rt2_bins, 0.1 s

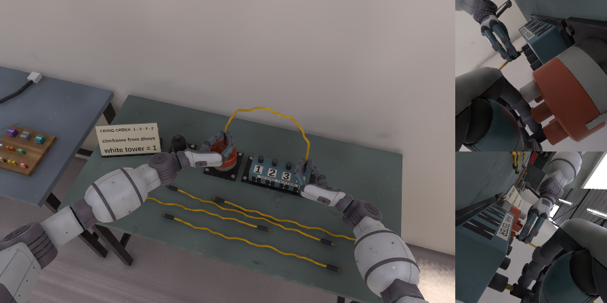R 817 -234 132, 90 44 0, -44 89 12, 6, tips 19 42 153, 34 68 155, 9 68 156. L 848 69 146, 98 -18 0, 18 98 2, 7, tips 21 -45 153, 33 -74 154, 8 -70 154. Camera 143 -172 1149, 53 17 -83, 29 -96 -2

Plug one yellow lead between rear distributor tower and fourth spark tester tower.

0 129 128 126 128 129 121 255 128 128 128 128 128 128 128 128 128 129 128 126 128 129 136 254 128 128 128 128 128 128 128 128 128
